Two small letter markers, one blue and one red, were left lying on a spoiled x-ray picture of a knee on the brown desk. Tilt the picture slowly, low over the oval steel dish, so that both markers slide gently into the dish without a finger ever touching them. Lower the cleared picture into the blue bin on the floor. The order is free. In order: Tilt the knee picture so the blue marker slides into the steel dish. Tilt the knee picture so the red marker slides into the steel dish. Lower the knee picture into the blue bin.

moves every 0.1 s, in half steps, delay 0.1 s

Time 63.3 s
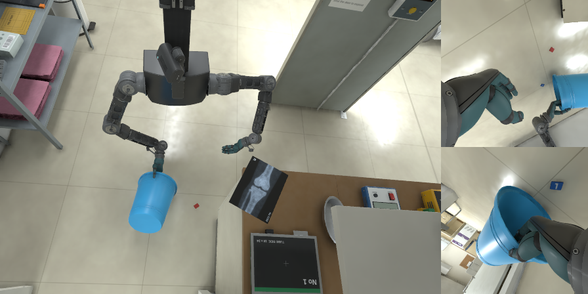C564 R453920381498454411499589454000t515541624i522553625m504555625r488555620e389864442 L565898428401510491490401505039t515481624i521427626m504427625r488426622e617818510

R499504514487500500500
R500502510
R500500503493500500500
hold
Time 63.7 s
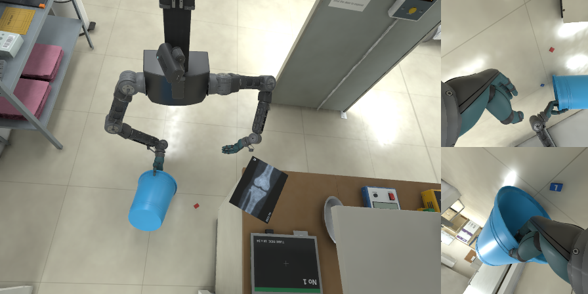C564 R453921384498450414499586450000t515541624i522553625m504555625r488555621e391865444 L565898428401510491490401505039t515481624i521427626m504427625r488426622e617818510

hold
hold
hold
hold
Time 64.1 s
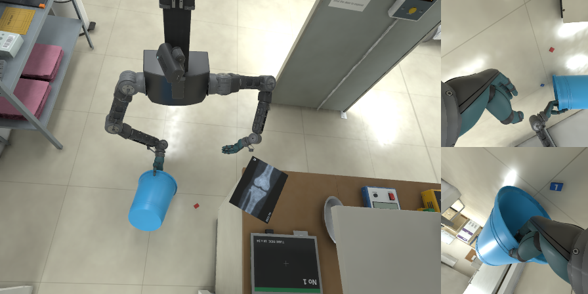C564 R453921384498449414499586449000t515541624i522553625m504555625r488555621e391866444 L565898428401510491490401505039t515481624i521427626m504427625r488426622e617818510

hold
hold
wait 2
R498494493500500500500m500494497r500496498
R498486489504502501500
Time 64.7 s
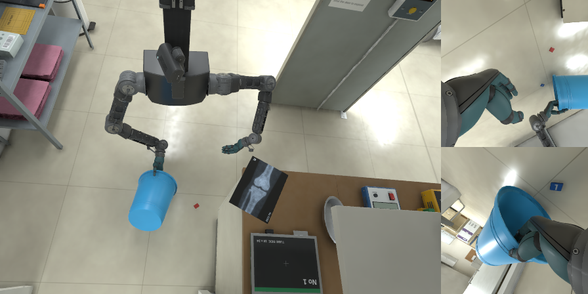C564 R453920384498449414499586449000t515541624i522553625m504555625r488555621e391866444 L565898428401510491490401505039t515481624i521427626m504427625r488426622e617818510

R498476479510502500500
R497468470516500499500
R498460463523500500500
R499452462527500500500
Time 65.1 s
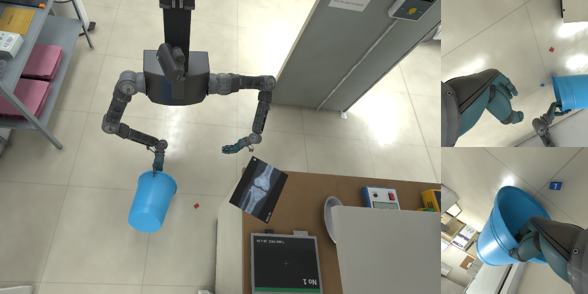C564 R452916379497460408499592460000t515541624i522553625m504555625r488555620e384861441 L565898428401510491490401505039t515481624i521427626m504427625r488426622e617818510

R499448462531500498500
R499448464533500500500e463464472
R501450468533500500500
R502450471533500500500
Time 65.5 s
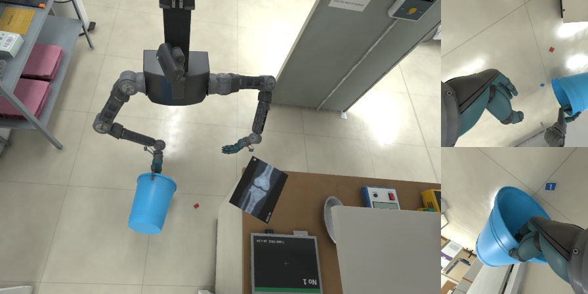C564 R452908373497481402499598481000t515541624i522553625m504555625r488555620e378856438 L565898428401510491490401505039t515481624i521427626m504427625r488426622e617818510

R501452476533500500500
R500454480533500500500
R500456483534500498500
R499458484536500499500
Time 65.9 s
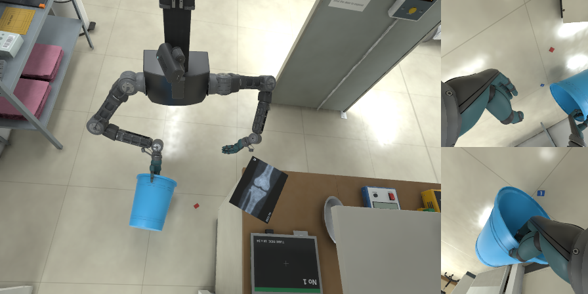C564 R452899367497511401500599511000t515541624i522553625m504555625r488555620e373849431 L565898428401510491490401505039t515481624i521427626m504427625r488426622e617818510

R500460487536500499500
R500460490534500501500
R500462493533500500500
R501464496534500498500
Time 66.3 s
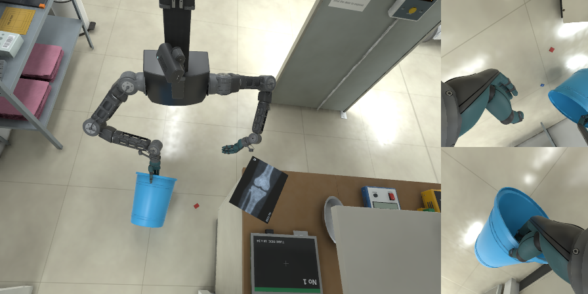C564 R452893365497534406501594534000t515541624i522553625m504555625r488555620e373845427 L565898428401510491490401505039t515481624i521427626m504427625r488426622e617818510

R501466498536500499500
R500466500536500499500
R502468501536500499500
R500470503536500499500
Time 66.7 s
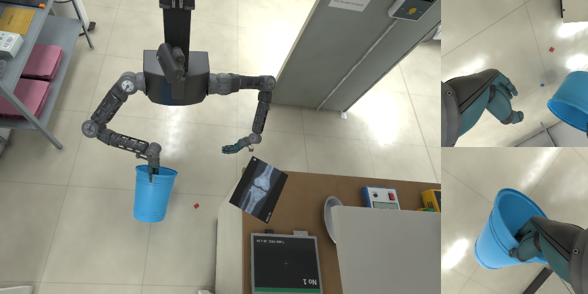C564 R452886366498560420502580560000t515541624i522553625m504555625r488555620e375841420 L565898428401510491490401505039t515481624i521427626m504427625r488426622e617818510

R501472506537500500500
R501474508537500500500
R500478510534500501500t501522490i497480490m500495498
R500480510530500500500e515486476
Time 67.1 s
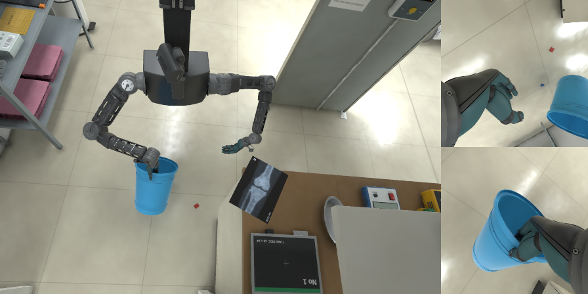C564 R452882368498577436502564577000t515541624i522553625m504554625r488555620e378840416 L565898428401510491490401505039t515481624i521427626m504427625r488426622e617818510

R498484509526500499500e511480476
R498488506520502500500e507480480
R499494504514502501500e505482484
R500496503510500500500
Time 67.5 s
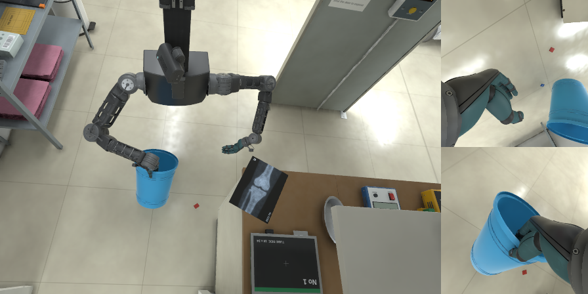C564 R452879370499588452502548588000t515541624i522552625m504554625r488555620e380837412 L565898428401510491490401505039t515481624i521427626m504427625r488426622e617818510

R499496502506500499500
hold
R500498500503500500500
hold
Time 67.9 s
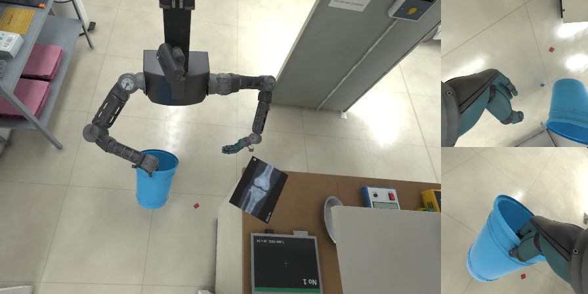C564 R452879371499590456502544590000t515541624i522553625m504554625r488555620e380836411 L565898428401510491490401505039t515481624i521427626m504427625r488426622e617818510

hold
hold
B496501495
B488502487
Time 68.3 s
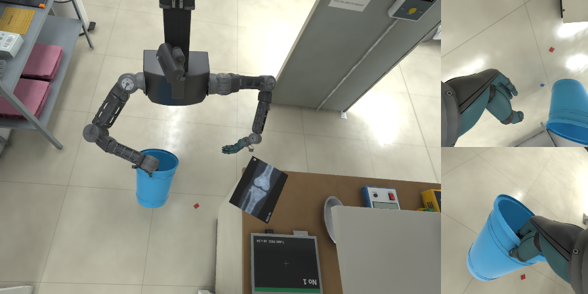C564 R452879371499590457502543590000t515541624i522552625m504554625r488555620e380836411 L565898428401510491490401505039t515481624i521427626m504427625r488426622e617818510

B478503476
B468504466
B459504457
B451504450
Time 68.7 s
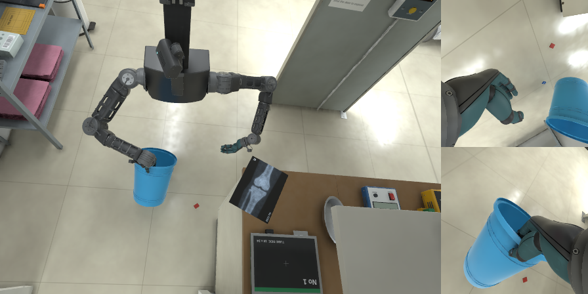C564 R444879382496590457509543590000t515541624i522553625m504554625r488555620e374836433 L561898431400510499490401505039t515481624i521427626m504427625r488426622e619818510

B444503443
B437500437
R499500504503500500500 B432497432
B429494429
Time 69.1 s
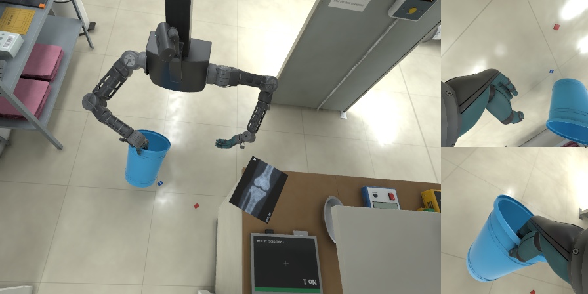C564 R427879414489590458524543587000t515541624i522553625m504554625r488555620e365836478 L550898443402510515491401507039t515481624i521427626m504427625r488426622e620818511

R499498504 B428491427
B428487427
B431483428
Ri497480489r501495497 B435480431
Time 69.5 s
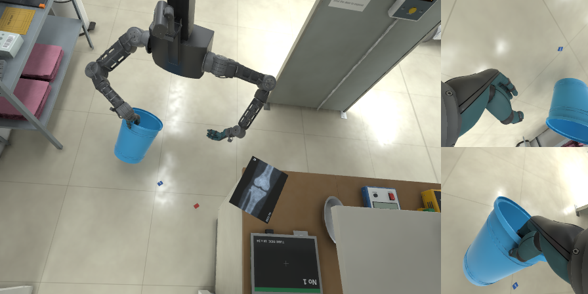C564 R408879459480591462542542580000t515541624i522553625m504554625r488556620e360836533 L534898461407510535493401508039t515481624i521427626m504427625r488426622e615818512

B440479435
B446478440
B453478447
B461480455
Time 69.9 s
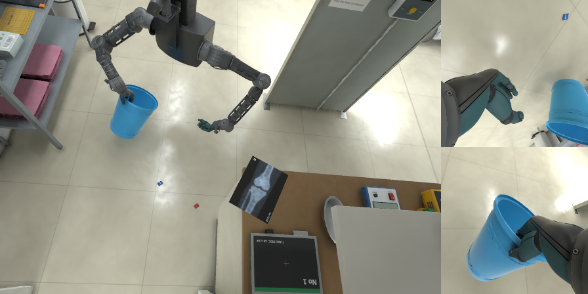C564 R395879496475591466554542573000t515541624i522552625m504554625r488555620e359836569 L519899478414509550495401509039t515481624i521427626m504427625r488426622e609818514

B470483464
B479487473
B487491483
B494496492
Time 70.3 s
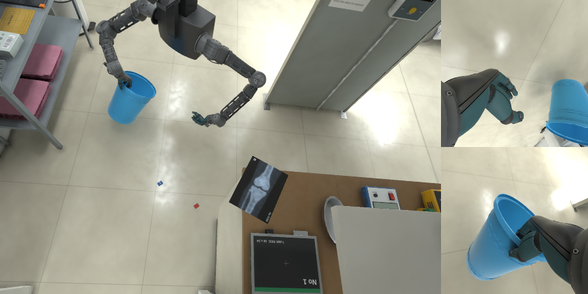C564 R387879523471591469562542566000t515541624i522552625m504554625r488555620e360836601 L509899491420509560496401510039t515481624i521427626m504427625r488426622e602818516

hold
hold
hold
hold
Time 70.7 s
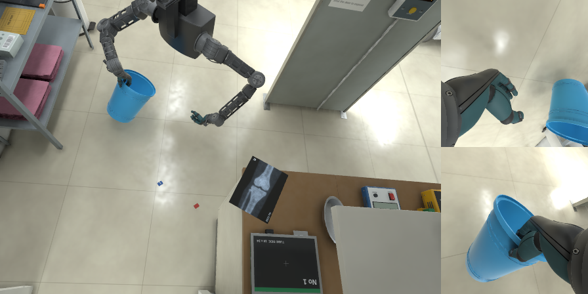C564 R387879523471591469563542565000t515541624i522552625m504554625r488555620e360836602 L508898490421510560496401510039t515481624i521427626m504427625r488426622e602818516

hold
Ri497480489m501496498r500497498
hold
hold
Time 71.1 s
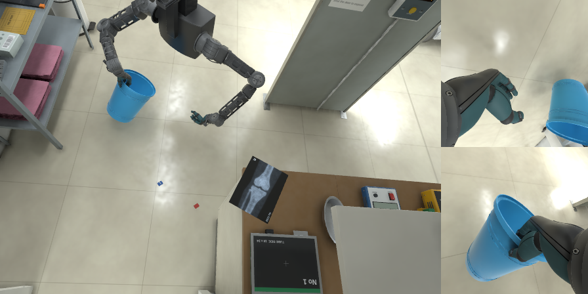C564 R386879524471591470563542565000t515541624i522552625m504554625r488555620e360836602 L508898491421510560496401510039t515481624i521427626m504427625r488426622e602818516

hold
hold
R498498506
R497500510501500498500e491488508
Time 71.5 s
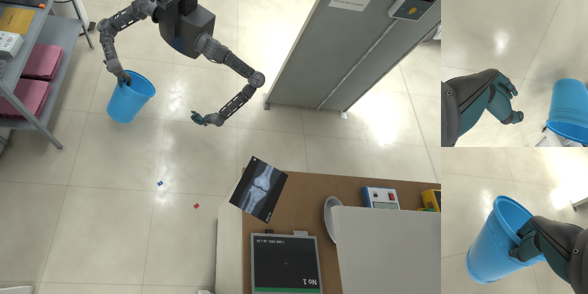C564 R387879524471591470563542565000t515541624i522552625m505554625r488556619e360836602 L508898490421510560496401510039t515481624i521427626m504427625r488426622e602818516

R494502521502502497500e484478518
R493504530504504495500e484480525
R489506542506504495500
R490510550508504493500
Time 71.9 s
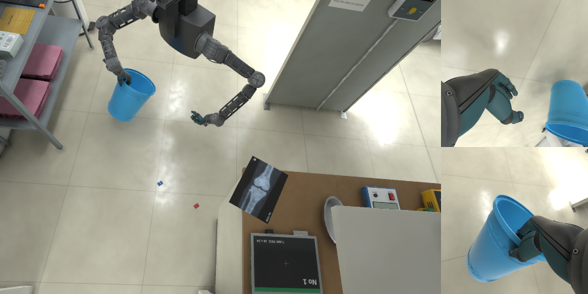C564 R386880527472591471564540565000t515541624i522552625m505554625r488556619e358833605 L508898490421510560496401510039t515481624i521427626m504427625r488426622e602818516

R489510554508504493500
R488512556506504492500
R485512556506504492500
R485510556509506492500
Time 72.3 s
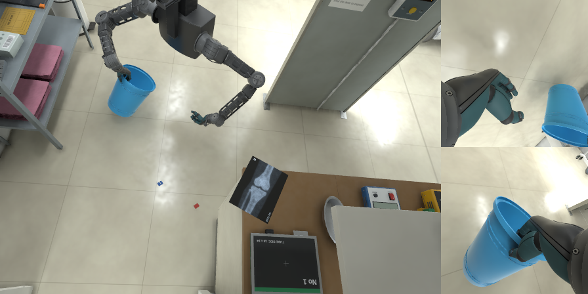C564 R384882538475594476568534565000t515541624i522552625m505554625r488556619e356831615 L508898490421510560496401510039t515481624i521427626m504427625r488426622e602818516

R486510555509506492500
R486510555508504493500
R486510555508504493500
R488510556508504493500
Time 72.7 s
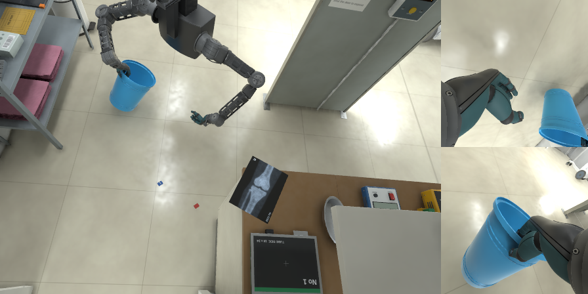C564 R381885550480596481572528564000t515541624i522552625m505554625r488556620e355828625 L508898490421510560496401510039t515481624i521427626m504427625r488426622e602818516

R488512556506506492500
R488512556507506490500
R485512556509504492500
R486512549508504493500
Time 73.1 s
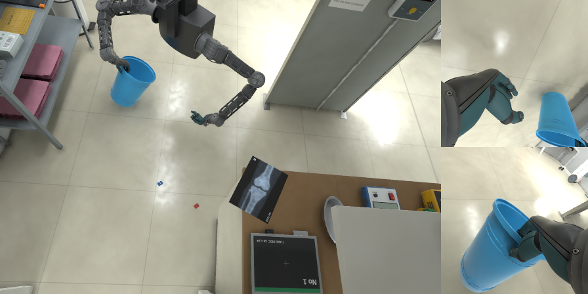C564 R379888563485598487576520562000t515541624i522553625m505554625r488556620e355822638 L508898490421510560496401510039t515481624i521427626m504427625r488426622e602818516

R476516522506502492500
R467524490505502494500
R463530470506500492500
R464534465507500490500
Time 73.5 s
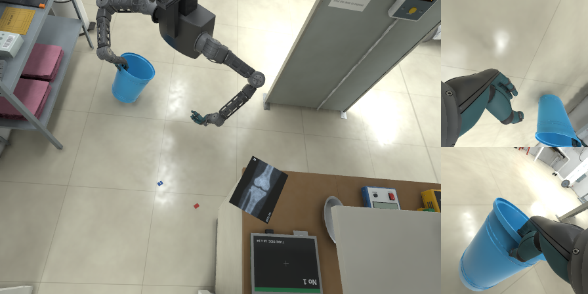C564 R375892568489599491577514562000t515541624i522552625m505554625r488557620e355822639 L508899491421510560496401510039t515481624i521427626m504427625r488426622e602818516

R459530464510500487500
R458534469514500485500
R463536470515500484500t502523490m500497499r500497499
R466540469514500485500
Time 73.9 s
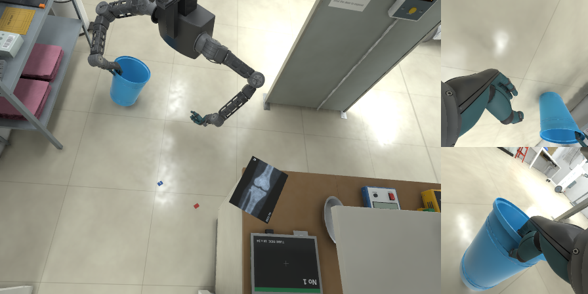C564 R365897560497600497578504562000t515540624i522552624m505554625r488556619e356828628 L507898490421510560496401510039t515481624i521427626m504427625r488426622e602818516

R470542470512498487500t503528487i498486494m500494497r500501501
R472546474510498490500
R476548479
R479548484
